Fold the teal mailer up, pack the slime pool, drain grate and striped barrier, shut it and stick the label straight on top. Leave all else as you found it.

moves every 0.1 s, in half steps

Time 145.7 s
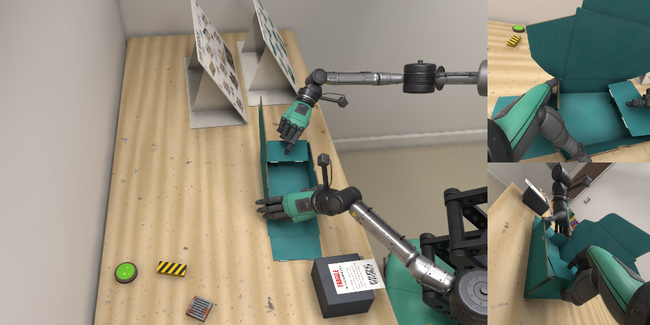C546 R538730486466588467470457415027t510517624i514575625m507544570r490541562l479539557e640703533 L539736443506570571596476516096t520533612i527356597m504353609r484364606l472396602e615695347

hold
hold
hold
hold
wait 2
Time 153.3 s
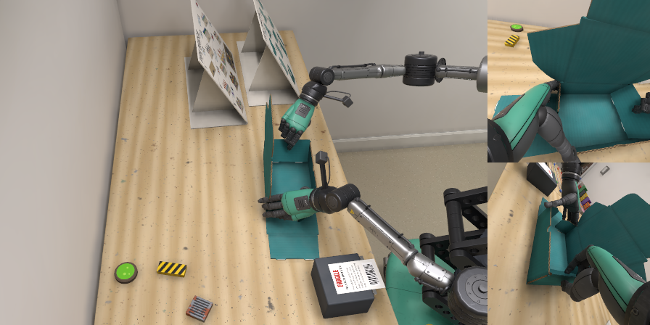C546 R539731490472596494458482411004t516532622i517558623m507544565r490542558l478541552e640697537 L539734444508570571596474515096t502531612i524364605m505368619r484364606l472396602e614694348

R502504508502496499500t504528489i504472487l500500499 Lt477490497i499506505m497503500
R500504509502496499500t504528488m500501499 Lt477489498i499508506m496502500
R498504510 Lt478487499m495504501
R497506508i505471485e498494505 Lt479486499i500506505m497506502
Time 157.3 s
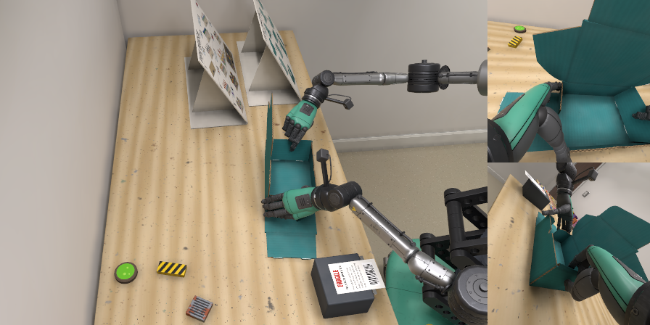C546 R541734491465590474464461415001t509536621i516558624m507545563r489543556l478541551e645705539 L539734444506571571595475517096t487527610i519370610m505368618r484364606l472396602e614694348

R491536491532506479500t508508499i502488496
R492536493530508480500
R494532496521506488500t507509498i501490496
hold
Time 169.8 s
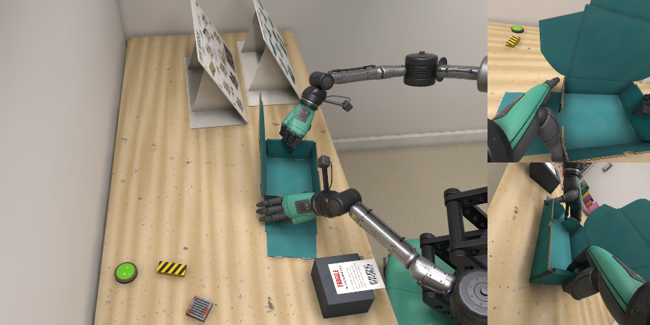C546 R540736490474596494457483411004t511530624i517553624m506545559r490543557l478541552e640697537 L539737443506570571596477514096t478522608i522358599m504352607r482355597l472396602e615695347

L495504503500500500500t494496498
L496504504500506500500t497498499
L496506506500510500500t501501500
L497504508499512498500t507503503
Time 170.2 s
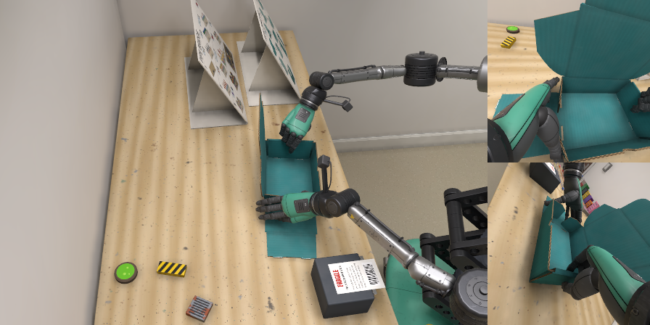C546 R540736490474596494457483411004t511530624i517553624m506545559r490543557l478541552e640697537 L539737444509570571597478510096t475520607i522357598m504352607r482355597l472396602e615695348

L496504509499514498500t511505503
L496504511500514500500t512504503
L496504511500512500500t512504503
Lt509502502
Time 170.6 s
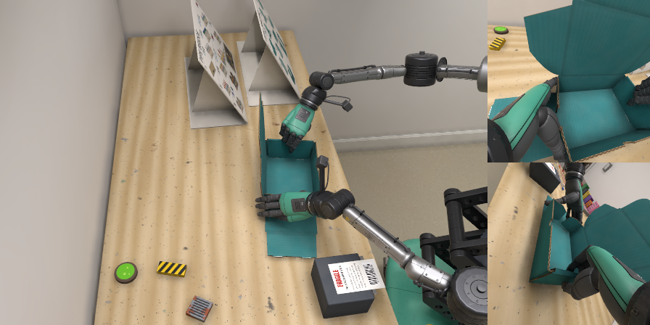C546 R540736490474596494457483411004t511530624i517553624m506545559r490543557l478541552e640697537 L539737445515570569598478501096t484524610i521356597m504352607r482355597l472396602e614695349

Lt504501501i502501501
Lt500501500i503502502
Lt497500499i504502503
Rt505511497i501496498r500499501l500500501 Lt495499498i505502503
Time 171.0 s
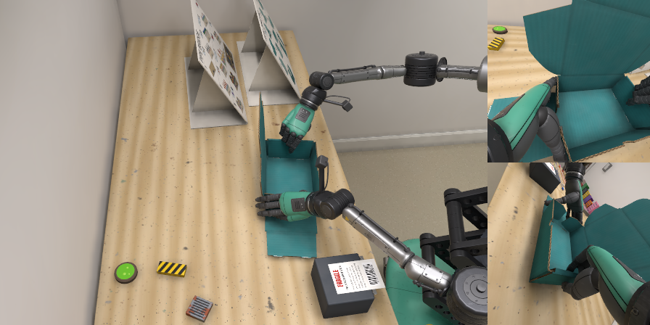C546 R540736490474596494457483411004t511530624i517553624m506545559r490543557l478541552e640697537 L539737445515570569597478501096t481524609i521356596m504352607r482355597l472396602e614695349

Rt506521493i503486494m500499506 Lt495497499i505503504
Rt507532486i505476487 L499502507500502500500
Rt507534485i504475486m500500505r500501499
Rt508534485m500500504l500500499 L499504507t502503500i499501501
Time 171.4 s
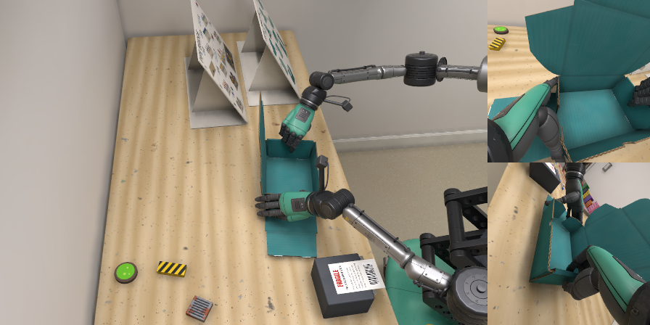C546 R540736490474596494457483411001t511532624i518551623m506545559r490543557l478541552e640697537 L539737445515570570598478501096t477521608i522356597m504352607r482355597l472396602e614695349

R504534503498500496500 Lt505502501i499500500
R504532504r499500499 Lt507503501i499499498
R505530506496502497500 Lt506503501i502498497
R506528508496502500500 Lt505501501i504497496
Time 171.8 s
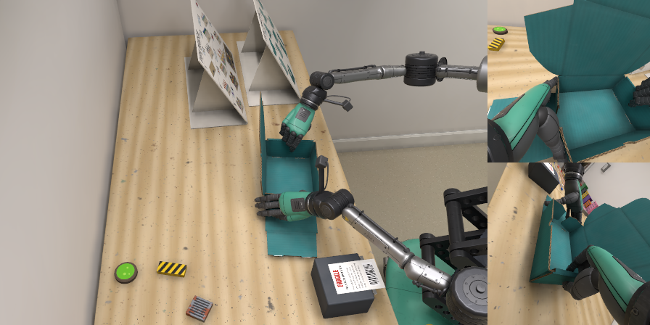C546 R540736490474596493456482412000t510532623i518549622m506546560r489543556l478541551e641697538 L539737445515570570598478501096t482523609i521355595m504352607r482355597l472396602e614695349

R508528507 Lt501501500i505496495
Lt499501499i506496495
Lt495500498
Lt494499498i500501502l499500500
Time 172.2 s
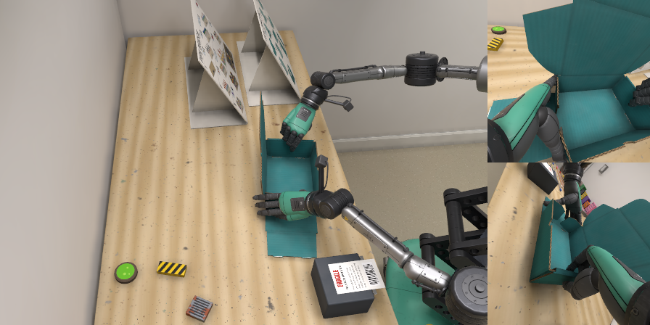C546 R541736491473596492456480412000t510533623i518549622m506546560r489543556l478541551e642698539 L539737445516570570598478500096t479524607i526351590m504352607r482355597l472395602e614695349

Lt494497499i496505507
Lt497497500i492509511
R505530506498500496500t508531487i504479488m500499502 Lt500500499i491510511
R507530505487496502500t507527489i503483490 Lt503503500i494510510
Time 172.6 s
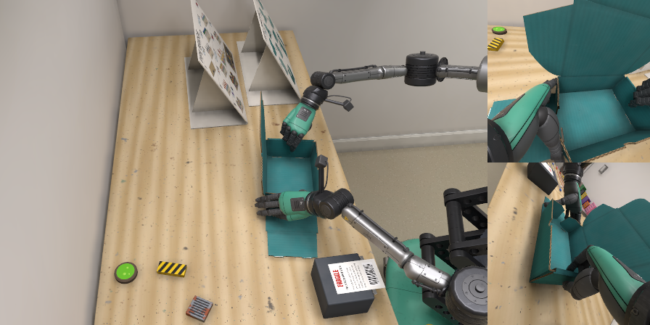C546 R541736491473596491456479412000t510532623i518549622m506546560r489543556l478541551e642698539 L539737445515570570598478501096t476521607i517359599m503352607r482355597l472397603e614695349

R508532507478494509500t507525491i502485492 Lt503503500i499506506l500498499
R510534506470494512500t507523492i502487493 Lt505502502i505501502
R510536506472494512500t507522492i502488494 Lt506501502i510497497l500497498
R506538504493498499500t507521493i500490495 Li511494494l500497498
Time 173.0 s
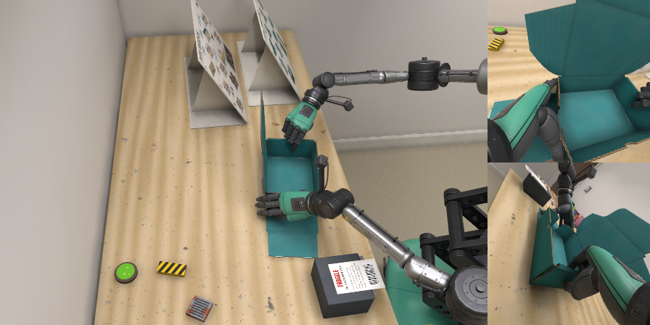C546 R541735491464590474462461416002t510532624i518549623m506548563r489543556l478541551e646704540 L539737445515570570598478501096t482523609i522359600m504352607r482355597l473395602e614695349

R504540498518504487500m500498500 Lt504500502i511495494l499498499
R503540496530506480500t507520494i502490495e480470496 Lt502500501i508495493l498498499
R501542497530506480500t507519494 Lt499500499i502498497l497500500
R502542499521504485500
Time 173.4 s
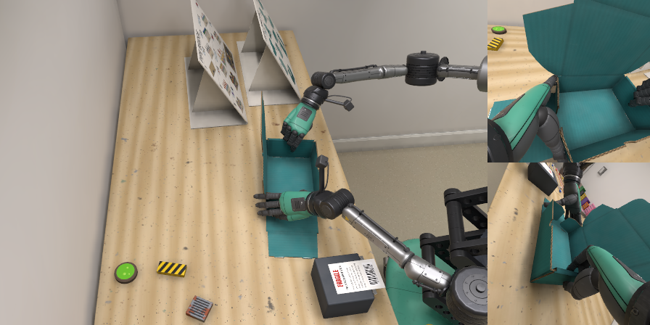C546 R541736491473596493456481412000t510533623i518550623m506546560r489543556l478541551e642698539 L539737445516570569598478500096t481523608i529353592m504352607r482355597l471394601e614695349

Lt499500499i489505507l500503502
Rt507518495i501490496 Lt499501499i489505506
Lt499502499i489506507l501501501
Ri502491496m500499503 Lt499501499i492509508
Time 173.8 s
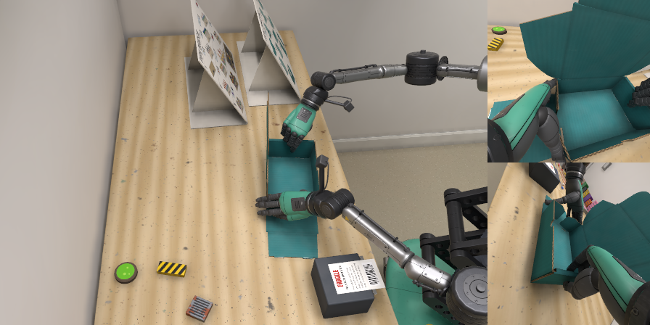C546 R541736490474596495456483412000t509533624i517550623m506546560r489543556l478541551e641697539 L539737445515570570598478500096t479524607i517358598m503352607r482355597l472396603e614695349

Lt500500501i497505505
Lt501498502i504502503
Lt502499501i510498498
Lt503501500i511495495
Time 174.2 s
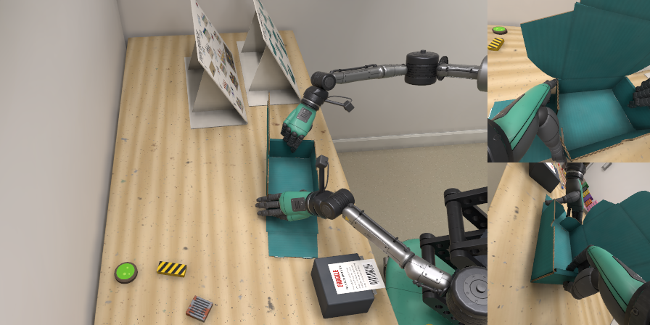C546 R541736490474596495456483412000t509533624i518550623m506546560r489543556l478541551e641697539 L539737445515570570598478501096t479522608i520359600m504352607r482355597l472396603e614695349

Lt503500501i511496495
Lt502502500i511496495
Lt500502499i506496495
Lt498502499i501496495
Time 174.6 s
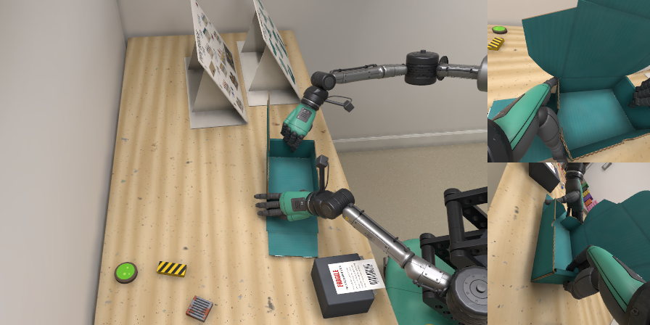C546 R541736491474596495455483412000t509533624i518550623m506546560r489543556l478541551e641697539 L539737445515570570598478501096t480524608i529354594m504352607r482355597l472396603e614695349

Lt497500499i492497496l500498499
Rt507516495 Lt498500499i489500499
Rt507513496i500494497 Lt499501499i489504505l500499499
Rt507511497i500496498 Li497505506
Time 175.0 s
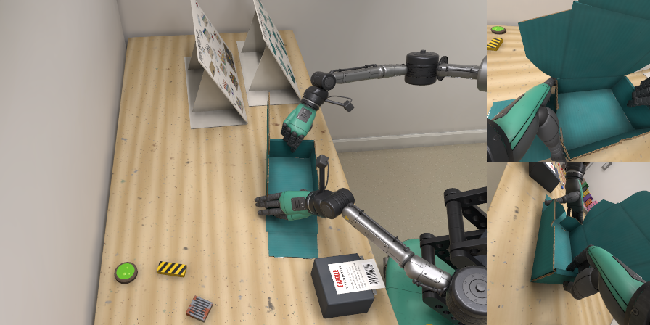C546 R541736491474596495455483412000t509533623i518550623m506546560r489543556l478541551e641697539 L540737445516570570598478500096t478521609i518354594m504352607r482355597l472395602e614695349

R504536504491498500500t506509498i499498499 Lt501500501i502504505
R505532506479496506500t506508498 Lt502501501i504502503l500501501
R505532506488498504500i499499500 Lt503503500l500502502
R502536504511502490500t507508498 Lt504505499l500501501
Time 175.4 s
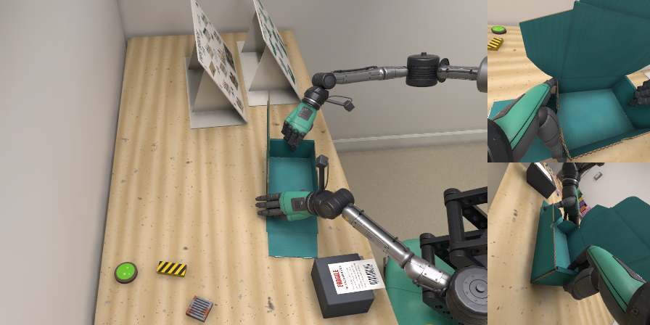C546 R541736491471595488457476413002t509532623i517551623m506547561r489543556l478541551e644700540 L539737445516570569598478500096t479518611i521357598m504352607r482355597l472397603e614695349

R501538502518504487500t506507499i500499500 Lt504506499
Lt504503500i501501501l500499499
Ri500499500
R504536503502500495500 Lt502500501
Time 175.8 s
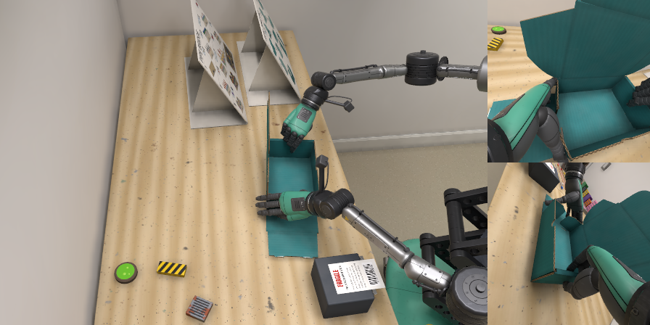C546 R541736491474596494455483412001t510532624i517552624m506546560r489543556l478541551e642697539 L539737445516570570598478500096t482523609i522358598m504352607r482355597l473398604e614695349

Rm500499504 Lt501500500i501500500
Rt506506499 Lt499500499i500500501
Rt505506499i500499499m500499503
R501524502501500497500t502503500m500500502
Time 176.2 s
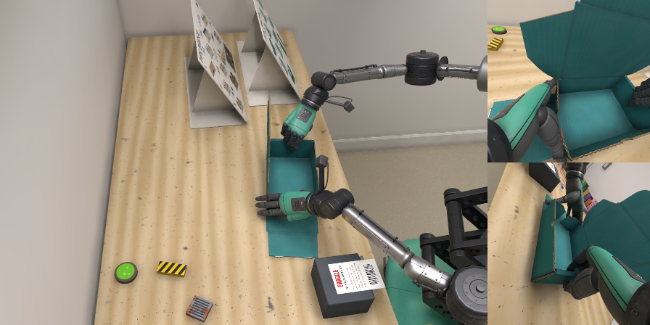C546 R541736491474596495455483412002t510532624i517552624m506546560r489543556l478541551e642697539 L539737445516570570598478500096t480523608i521357598m504352607r482355597l473399604e614695349

R498508501500500500500t500500499i500501500m500500501 Lt500501500i500500499
R496504500t500499500 Lt500502499i501496495
R496502502t500499500i499502501 Lt501501500
R500502500t500499500i499503500 Lt501499501i502496495
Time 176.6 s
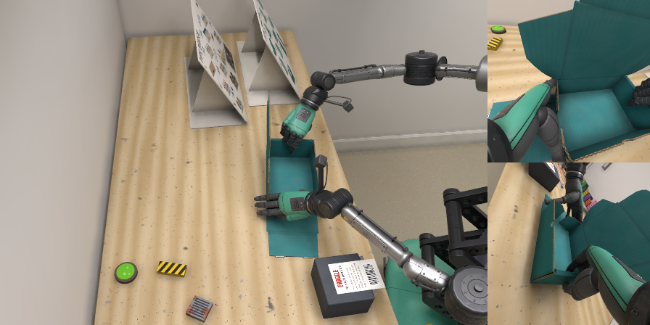C546 R541736491474596495455483412005t509530624i517554624m506546561r489543556l478541551e642697539 L539737446516570570597478500096t480524607i522354594m504352607r482355597l473399604e614695349

Rt501497500i499506500m500499501r500500501l500500501 Li501500499
R500480500t504491500i499514501m500496505r500500502 Lt501500501i500503503
R500446500t505491500i499514501m500497509r501498506l501498505 Li499503504
R503420501t504495500i499510501m500500508r500499504l501499504e496462513 Lt500501500
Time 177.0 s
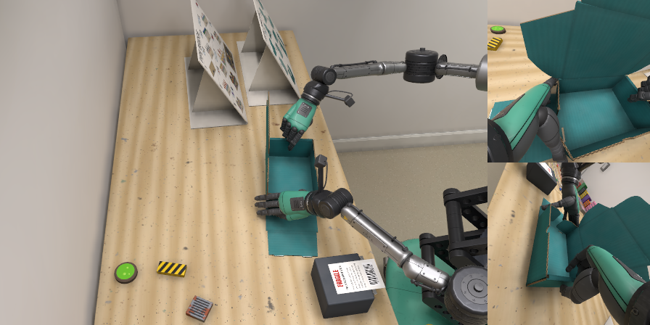C546 R541729491474596495455483412018t513521624i515567625m506542567r490541560l478540555e641695540 L539737446516570569597478500096t481521610i522356597m504352607r482355597l473399604e614695349

R507414501500502500500t502501500m500500505
R521424498r500500502l500500502 Lt500503498
R538440496i500501500m500500502 Lt500506496
R541460497m500500502r500500502l500500502
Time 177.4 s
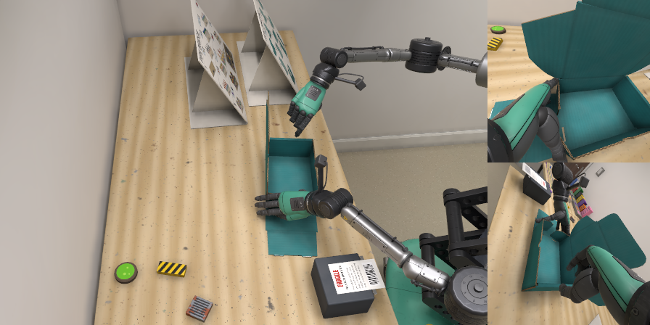C546 R547715490474596495455483412018t514523624i515570625m506543571r490541563l478540557e643689544 L539737446516570569597478500096t480524608i522357598m504352607r482355597l473399604e614695349

R530474501m500500502r500500502
R515486499m500500502r500500502l501500501
R506494499l501500501 Lt500500501
R502498499m500501502r500499501
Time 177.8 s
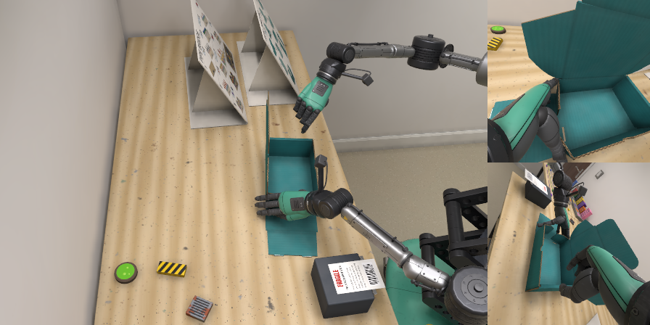C546 R550712490474596495455483412018t514523624i515571625m507543574r490541565l479540559e645688547 L539737446516570569597478500096t481519611i522357598m504352607r482355597l473398604e614695349

Rr500499501l500499501
Lt500505497
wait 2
Lt500502499
hold
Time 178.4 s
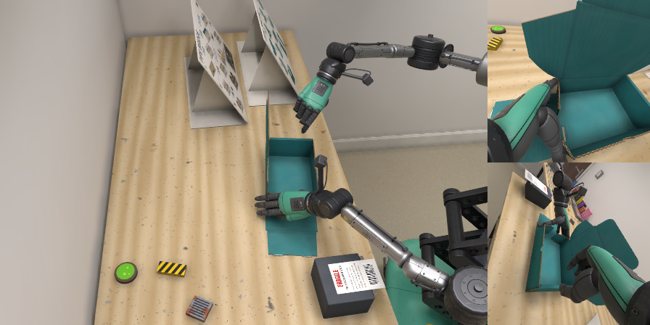C546 R550712490474596495455483412019t514523624i515571625m507543574r490540566l478539560e645688547 L539737446516570569597478500096t481523609i522357598m504352607r482355597l473398604e614695349

R503498501
Lt500501499
hold
R502500499
hold
L500498496t499500500
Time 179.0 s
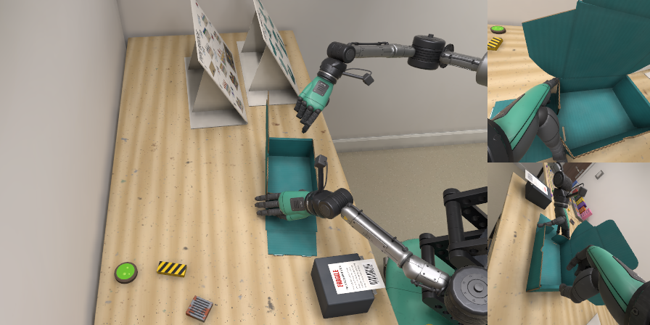C546 R550711490474596495455483412019t514523624i515571625m507543574r490540566l478539560e646688547 L539737446516570569597478500096t481524608i522357598m504352607r482355597l473398603e614695349

L500494478
L501488462t500501500e514484475
L504482453i503499499
L507472456i504498498
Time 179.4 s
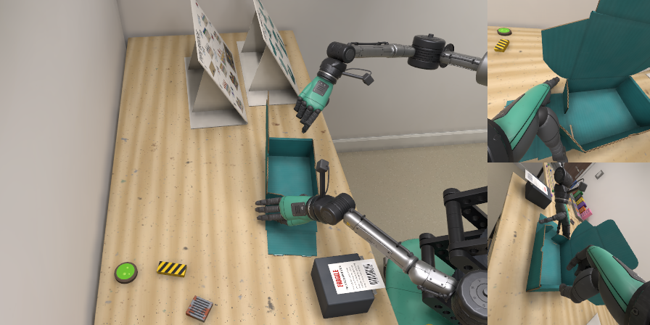C546 R550711490474596495455483412019t514523624i515571625m507543574r490540566l478539560e646688547 L539735439516570569598478500096t481521610i522357598m504352607r482355597l473398603e616693345

L516456461
L523438471i502498498
L524438477
L522448482i501499499
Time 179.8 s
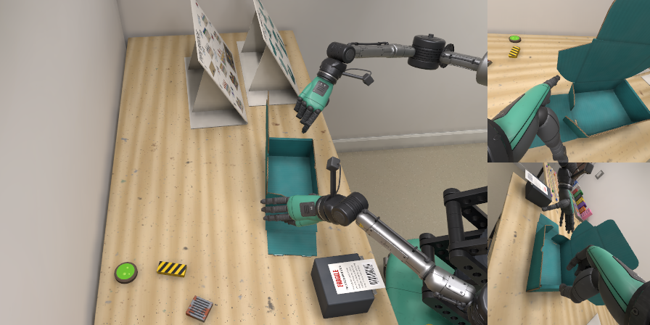C546 R550712490474596495455483412019t514523624i515571625m507543574r490540566l478539560e646688547 L543724432515570569598478501096t481520611i526355595m504352607r482355597l473398603e621688338

L514464488i501501501
L509478496
L504490498
L504494498
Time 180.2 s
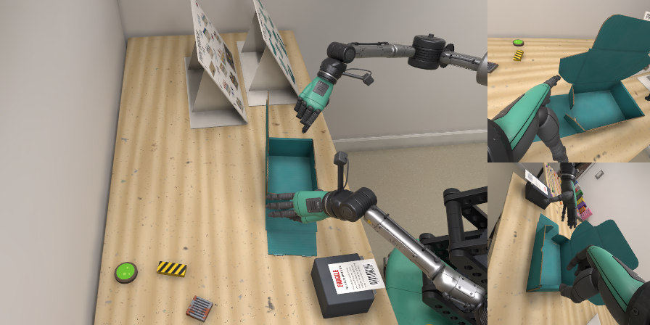C546 R550712490474596495455483412019t514523624i515571625m507543574r490540566l478539560e646688547 L545719431516570569598478500096t481520611i527356596m504352607r482355597l472397603e622686336

L502498499i500501500
hold
hold
hold
hold
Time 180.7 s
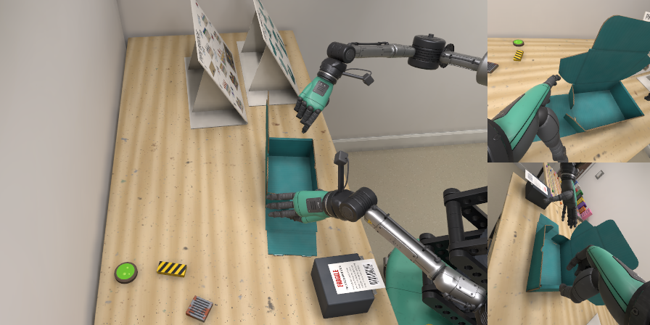C546 R550712490474596495455483412019t514523624i515571625m507543574r490540566l478539560e646688547 L546719430516570569597478500096t481521610i527357596m504352607r482355597l472397603e622686336

hold
L502498499
hold
L502498499
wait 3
Lt501503499i498502503m500503503
Lt509500504i495508510m500527516r501513511l500502501
Lt516496508i491523520m500579510r503558523l502525506
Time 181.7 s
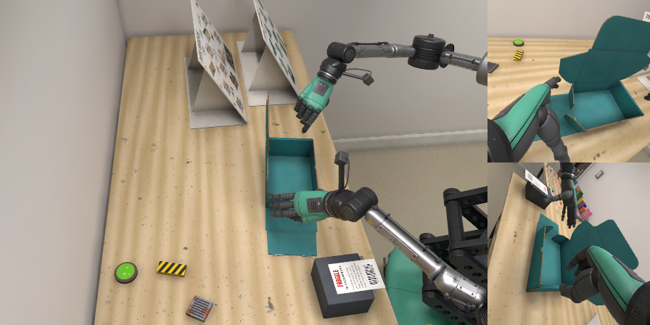C546 R550712490474596495455483412019t514523624i515571625m507543574r490540566l478539560e646688547 L546719430516570569597478500096t486521613i523361603m504370619r483363605l473399604e623686336

Lt529493511i491532523m502594477r506595498l506555493
Lt523492508i494524515m503569450r507585457l507559464
Lt513494505i497514507l503536454
Lt507497502i499508503
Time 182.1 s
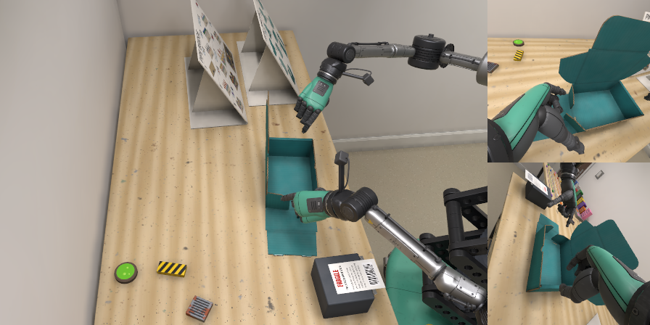C546 R550712490474596495455483412019t514523624i515571625m507543574r490540566l478539560e646688547 L546719430516570569597478500074t511512623i515391622m506456576r490460572l479463568e623686336

Ll500499489
Lr500500495l501499495
Rt501498501i500503501m500500502 Ll500499496
Rt500489502i501511502m499500513r500498507l501500502 Lr500500498
